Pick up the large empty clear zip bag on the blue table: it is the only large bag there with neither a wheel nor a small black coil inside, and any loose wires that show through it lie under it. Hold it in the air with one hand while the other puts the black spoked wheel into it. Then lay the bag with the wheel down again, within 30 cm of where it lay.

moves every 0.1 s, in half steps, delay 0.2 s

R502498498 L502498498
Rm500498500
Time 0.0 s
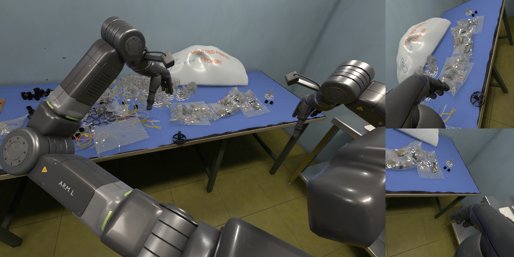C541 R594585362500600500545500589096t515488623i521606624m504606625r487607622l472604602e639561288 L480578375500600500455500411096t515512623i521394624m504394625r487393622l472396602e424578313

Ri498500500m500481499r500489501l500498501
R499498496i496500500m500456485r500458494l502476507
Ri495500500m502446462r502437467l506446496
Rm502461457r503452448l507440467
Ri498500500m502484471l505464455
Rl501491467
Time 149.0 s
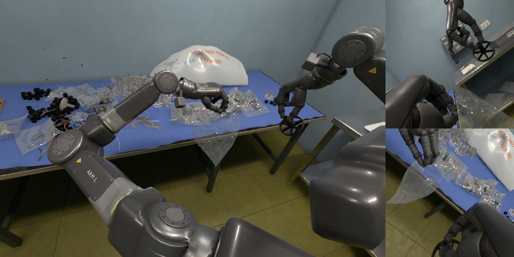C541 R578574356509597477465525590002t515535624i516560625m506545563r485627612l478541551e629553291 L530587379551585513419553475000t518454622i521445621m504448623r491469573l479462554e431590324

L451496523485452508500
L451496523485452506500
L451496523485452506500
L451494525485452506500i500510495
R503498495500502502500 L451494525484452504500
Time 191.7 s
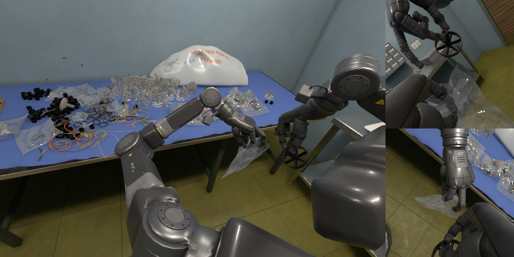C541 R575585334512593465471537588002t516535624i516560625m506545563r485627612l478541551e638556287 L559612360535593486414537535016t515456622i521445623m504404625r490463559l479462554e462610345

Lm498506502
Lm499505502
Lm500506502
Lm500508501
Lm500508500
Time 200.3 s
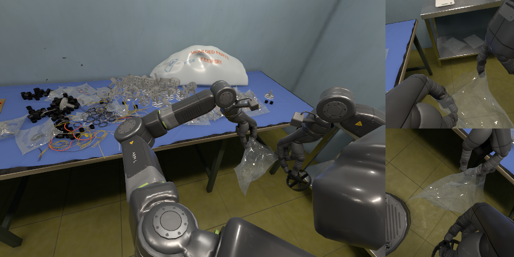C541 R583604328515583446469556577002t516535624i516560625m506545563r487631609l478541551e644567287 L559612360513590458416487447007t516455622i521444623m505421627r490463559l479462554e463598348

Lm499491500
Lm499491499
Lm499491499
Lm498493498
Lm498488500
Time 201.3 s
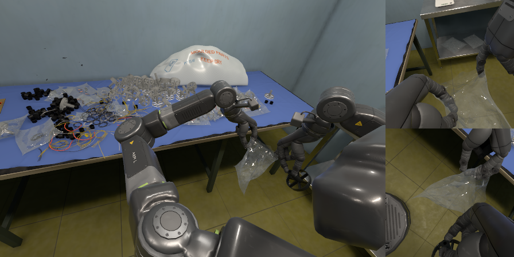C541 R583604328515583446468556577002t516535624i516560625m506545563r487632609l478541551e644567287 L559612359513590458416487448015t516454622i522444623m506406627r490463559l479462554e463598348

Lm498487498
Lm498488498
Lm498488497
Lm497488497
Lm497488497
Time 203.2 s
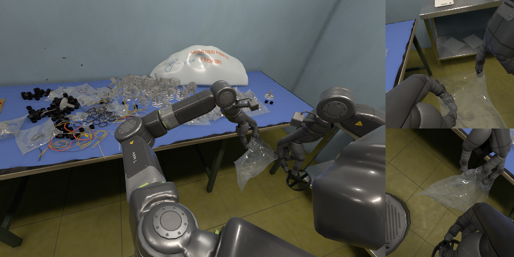C541 R583603328515583446468556577002t516535624i516560625m506545563r486633608l478541551e644567287 L559612359512590458416487448024t516452621i522442622m508384623r490463559l479462554e463598348

hold
Lm496488495
Li499510496
Lm496488495
hold
Lm496488495
hold
Lm496488495
Lm496488494
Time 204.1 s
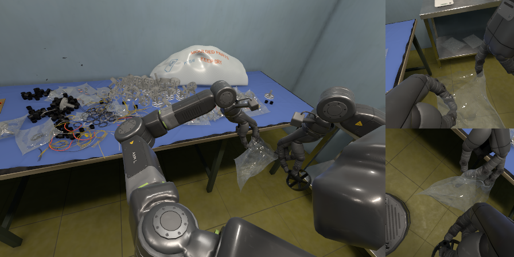C541 R583603328515583446469555577002t516535624i516560625m506545563r486633608l478541551e644567287 L559612359512590458416487448026t516451620i522441622m508379623r490463559l479462554e463598348

hold
Lt505495498m496505501
Lm496507502
Lm496506502
Lm497502500
hold
R501498496
hold
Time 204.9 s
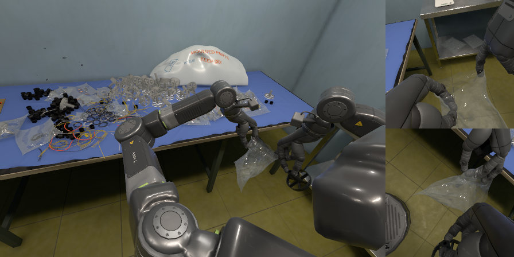C541 R583603328515583446469556577002t516535624i516560625m506545563r486632608l478541551e644567287 L559612359513590458416487448021t517451621i522441622m506389625r490463559l479462554e463598348

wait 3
R500500500500502502500
R497500505501502504500
R492504513499500508500
R487506520500500512500
R481510523500500512500
R479508519
R480506513501500504500
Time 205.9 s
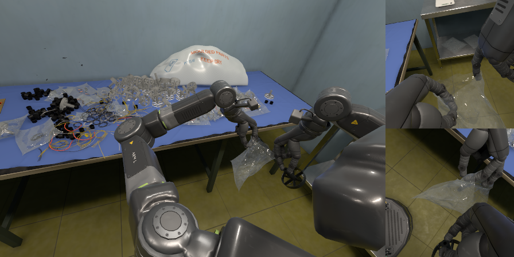C541 R580605332509584446465554577002t516535624i516560625m506545563r485627612l478541551e642569289 L559612360513590458416487447022t517452621i522442622m504387624r490463559l479462554e463598348

R485504506
hold
hold
hold
hold
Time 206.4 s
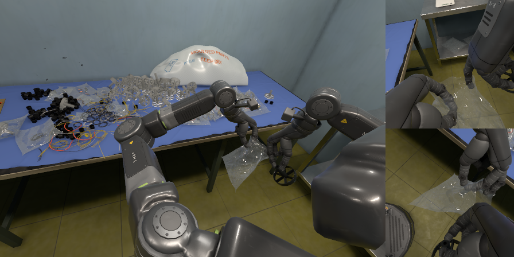C541 R577606334508584446464553577002t516535624i516560625m506545563r485627612l478541551e640570291 L559612360513590458416487447022t517452621i522442622m504387624r490463559l479462554e463598348

R500498498
hold
R499498494
R498498486
R495496479
R489496469
R487498466502500502500
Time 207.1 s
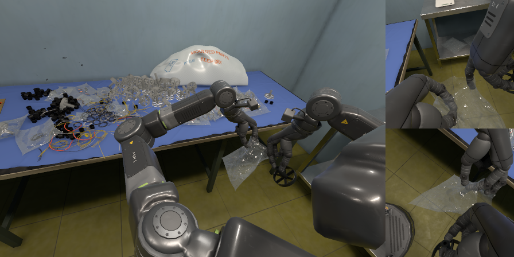C541 R576606332508584446464553577002t516535624i516560625m506545563r485627612l478541551e641570290 L559612360513590458416487447022t517452621i522442622m504387624r490463559l479462554e463598348

R483498464
R481498468
R476498471
R477498479
R482498490
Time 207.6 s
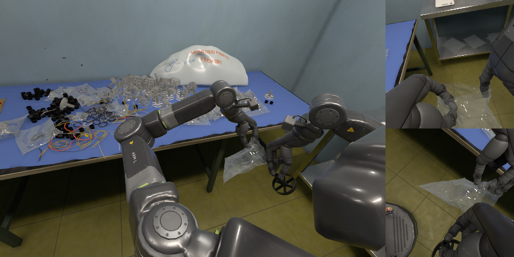C541 R572606325507584447464552578002t516535624i516560625m506545563r485628611l478541551e642570289 L559612360513590458416487447022t517452621i522442622m504388625r490463559l479462554e463598348

R493498505
R501498520
R504498528
R504498526
R504498514
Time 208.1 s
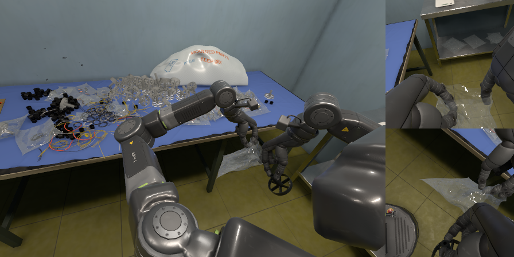C541 R570606328507584447464552577002t516535624i516560625m506545563r485627612l478541551e639570291 L559612360513590458416487447022t517452621i522442622m504387624r490463559l479462554e463598348

R503498504
hold
hold
hold
hold
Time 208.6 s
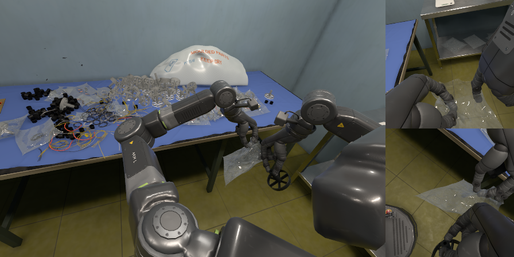C541 R570606330507584447464552577002t516535624i516560625m506545563r485627612l478541551e639570292 L559612360513590458416487447022t517452621i522442622m504387624r490463559l479462554e463598348

R502492498
R504486497
R505474495
R509464493
R511456492
R512456496
R521458505505506503500
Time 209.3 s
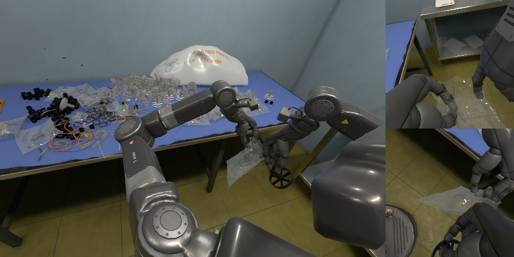C541 R571601329507584447464552577002t516535624i516560625m506545563r485627612l478541551e639567291 L559612360513590458416487447022t517452621i522442622m504387624r490463559l479462554e463598348

R533462517509514509500
R549470533517524518500
R562476548522532523500e551508462
R569480555524536527500
R571478556524538529500
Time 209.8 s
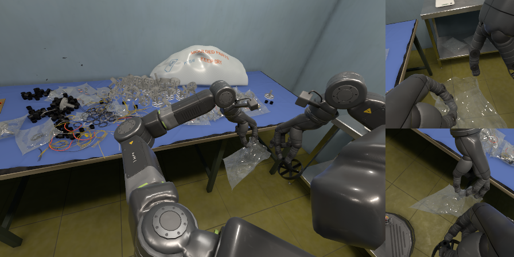C541 R578593334494588453469543585002t516535624i516560625m506545563r485627612l478541551e646566285 L559612360513590458416487447022t517452621i522442622m504387624r490463559l479462554e463598348

R567482555524538527500
R562484552524536525500
R546488538519528519500
R532490526514518512500
R516494512507510507500
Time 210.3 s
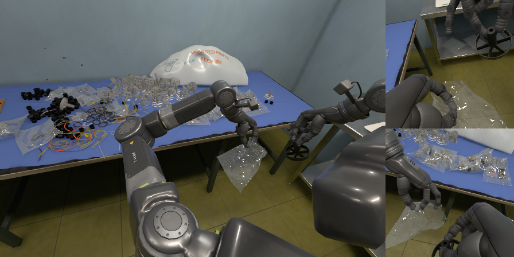C541 R593589350463590477490520597002t516535624i516560625m506545563r485627612l478541551e656572277 L559612360513590458416487447022t517452621i522442622m504387624r490463559l479462554e463598348

hold
R502498498
hold
hold
hold
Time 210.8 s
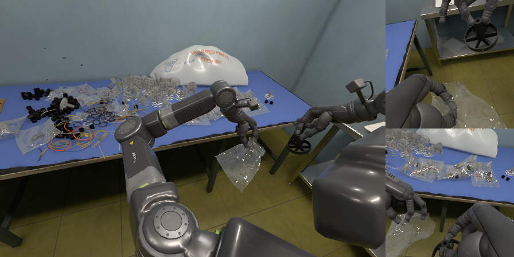C541 R596588353458589484496516599002t516535624i516560625m506545563r485627612l478541551e658573275 L559612360513590458416487447022t517452621i522442622m504387624r490463559l479462554e463598348

hold
hold
Lm500512502
hold
Lm499512502
Lm498512501
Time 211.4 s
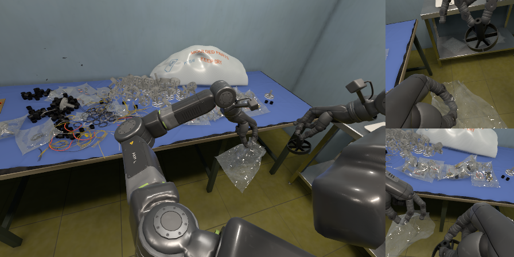C541 R596588353458589484496516599002t516535624i516560625m506545563r485627612l478541551e658573275 L559612360513590458416487447018t517452621i522442622m504397626r490463559l479462554e463598348

Lm499511501
Lm500510501
Lm500509501
Li498510495m500509500
Lm500509500
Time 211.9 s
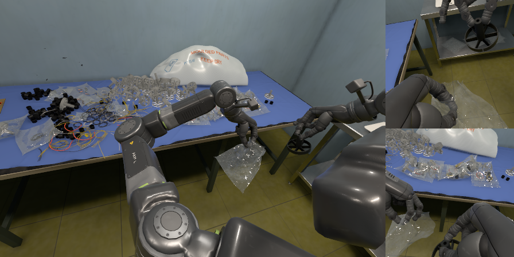C541 R596588353458589484496516599002t516535624i516560625m506545563r485627612l478541551e658573275 L559612360513590458416487447008t517452621i522441622m503415628r490463559l479462554e463598348

Lm501509500
Lm501509500
Lm501509500
Lm500509499
Lm500509499
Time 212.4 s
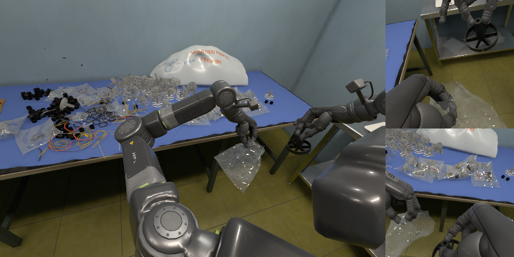C541 R596588353458589484496516599002t516535624i516560625m506545563r485627612l478541551e658573275 L559612360513590458416487447002t516452621i521441622m504428628r490463559l479462554e463598348

Lm500509498
Lm500508498
hold
hold
R499500496 L500498498500502500500
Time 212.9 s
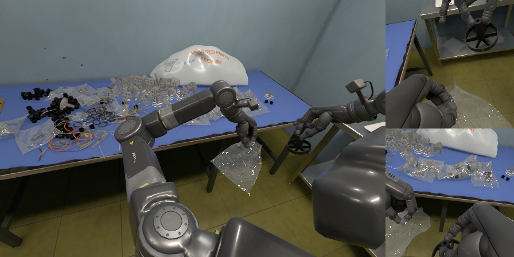C541 R596588353458589484496516599002t516535624i516560625m506545563r485627612l478541551e658573275 L559612360513590458416487447000t516452621i521441622m504441626r490463559l479462554e463598348

R499500496500500502500 L500498498500504500500
R499504494501502504500 L498496498500510500500
R501508492503502508500 L498496498500518500500
R501512490503502510500 L498494498500526500500
R502514488502502512500 L495494497500530500500
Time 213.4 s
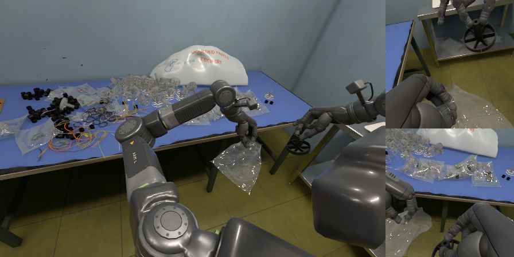C541 R595590352455588485496515599002t516535624i516560625m506545563r485627612l478541551e659574274 L558611360509590457412487455000t516452621i521441622m504441626r490463559l479462554e464598349

R502518488502504516500 L495494497500534500500
R502524486503506518500 L493494497500534500500
R502526484503506520500 L494494499500534500500
R499526482503506522500 L494492499500534500500
R500526484503504522500 L495492497500536500500e528492510
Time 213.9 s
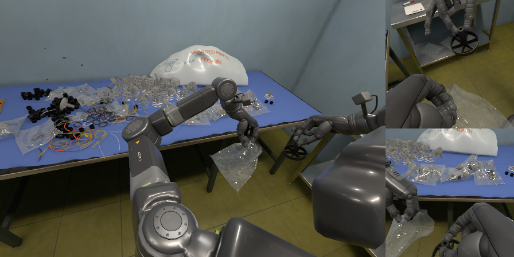C541 R595595349442581488498513599002t516535624i516560625m506545563r485627612l478541551e663582269 L556611360497590456403487482000t516452621i521442622m504441626r490463559l479462554e469599351

R500526484503504520500 L495492497500536500500
R500526484503506518500 L493494497500536502500
R500522486503506518500 L493494497500534502500
R500518488504504516500 L493494497500532500500
R501516490502502512500 L495496497500528500500
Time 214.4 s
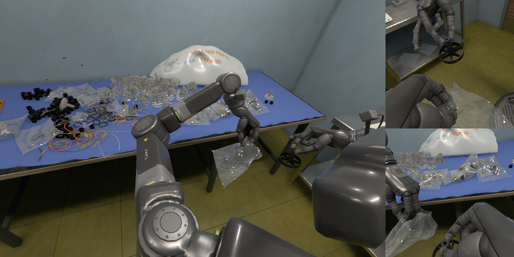C541 R595601346431572493500510599002t516535624i516560625m506545563r485627612l478541551e667591262 L555610360485589458401487508000t516452621i521442622m504441625r490463559l479462554e476597353

R499510492501502508500 L496496499500522500500
R499506494501502506500 L498496498500516500500
L498496498500510500500
R499502496
hold
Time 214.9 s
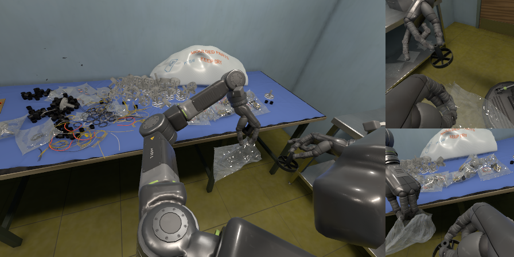C541 R595603345426567495502509600002t516535624i516560625m506545563r485627612l478541551e669595259 L553609360478589461404487526000t516452621i521442622m504441625r490463559l479462554e481597354

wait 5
R498496498
hold
hold
hold
L498498498501500496500
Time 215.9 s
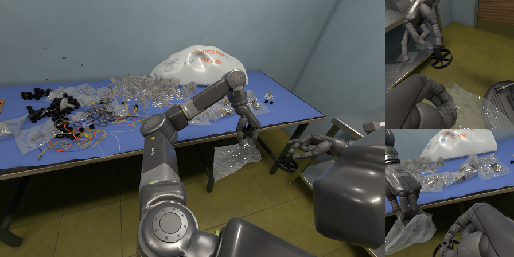C541 R594603345426567495501509600002t516535624i516560625m506545563r485627612l478541551e669595259 L553609360478589461404487526000t516452621i521442622m504441625r490463559l479462554e481597354

L498498498501498492500
L498498498502496486500
L495500497501494482500
L493500497500494476500
L493500497502494471500
L494502499501492467500
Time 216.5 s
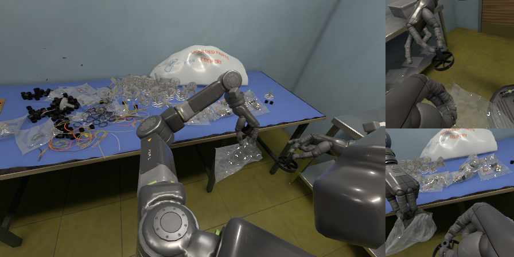C541 R594603345426567495501509600002t516535624i516560625m506545563r485627612l478541551e669595259 L553609360488592462403497523000t516452621i521442622m504441625r490463559l479462554e475600352

L494502499501492467500
R498494500500500498500 L494502499501492467500
R498490500499500494500 L495502497501492467500
R496482503498498488500 L495502497501492467500e454524472
R495474505495498482500 L493502497501492467500
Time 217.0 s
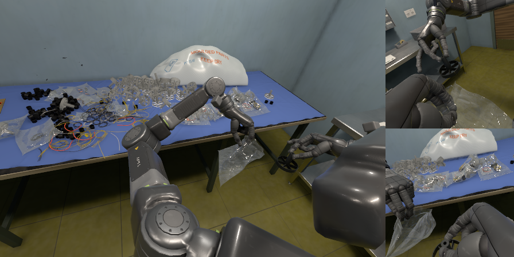C541 R594603345426567495501509600002t516535624i516560625m506545563r485627612l478541551e668595259 L553610360515592464404523517000t516452621i521442621m504441625r490463559l479462554e464607347

R491464507493498477500 L494502499501492467500
R489462508492498473500 L493506497501492467500
R489460510492496471500 L495506497501492467500
R489460510492496471500 L495504497501492467500
R489462510494496473500 L497502496500494472500
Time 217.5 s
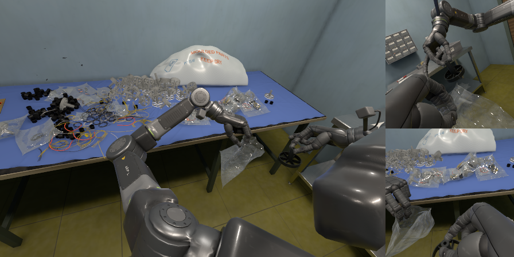C541 R593597347439579490502514599002t516535624i516560625m506545563r485627612l478541551e664583268 L553611360542584467413548511000t516453621i521443621m504442625r490463559l479462554e454614339

R491470507495498477500 L497502496500494476500
R494478503496498484500 L500502498501496482500
R498484500499500490500 L500500498500498488500
hold
R502496498500500498500 Li500509497
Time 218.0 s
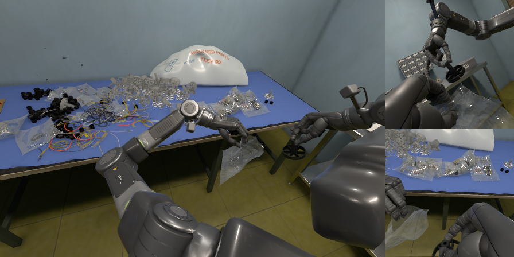C541 R591590349456588485503518598002t516535624i516560625m506545563r485627612l478541551e658573275 L553612360561574471425566508000t516453621i521443621m504442625r490463559l479462554e450619333

hold
hold
Li499510496
hold
hold
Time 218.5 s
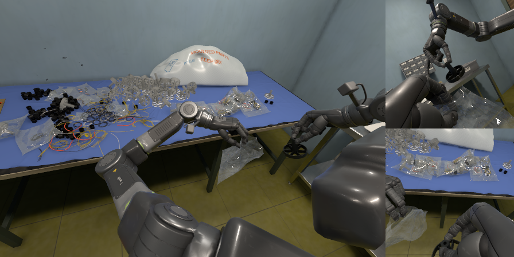C541 R591590349457589484503519598002t516535624i516560625m506545563r485627612l478541551e658573275 L553612360561573470425566508000t517454622i522444621m504442625r490463559l479462554e450619333

hold
hold
hold
Rr501490506
Rr501489506
Rr500489505
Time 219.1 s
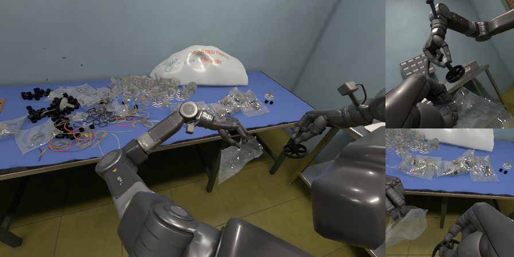C541 R591590349457589484503519598002t516535624i516560625m506545563r485627612l478541551e658573275 L553612360561573470425566508000t517454622i522444621m504442625r490463559l479462554e450619333

Rr497488505
Rr495488504
Rr496488503
Rr499488503
Rr501488502
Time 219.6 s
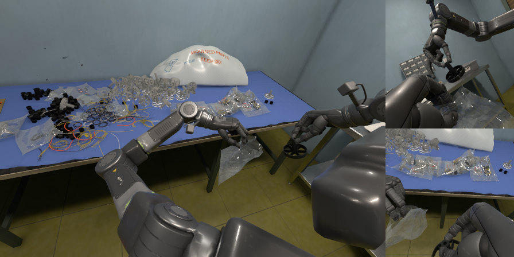C541 R591590349457589484503519598002t516535624i516560625m506545563r482606621l478541551e658573275 L553612360561573470425566508000t517454622i522444621m504442625r490463559l479462554e450619333

Rr502488501
Rr502488501
Rr502488500
Rr501488499
Rr501488499
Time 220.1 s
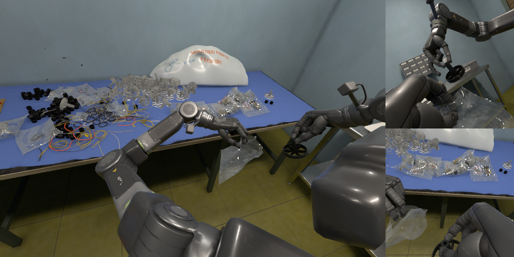C541 R591590349457589484503519598002t516535624i516560625m506545563r483586624l478541551e658573275 L553612360561573470425566508000t517454622i522444621m504442625r490463559l479462554e450619333

hold
hold
R502498498
hold
hold
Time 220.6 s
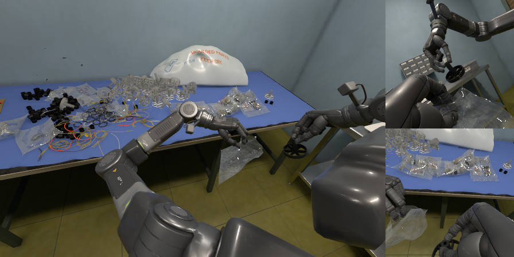C541 R591590349457589484503519598002t516535624i516560625m506545563r485572623l478541551e658573275 L553612360561573470425566508000t517454622i522444621m504442625r490463559l479462554e450619333

R501498496
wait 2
R498496498504502499500
R492496501510504499500
R484494504518506497500
R479494505523508495500
R471492508529512494500e501490496
R465490511535514493500e499484496
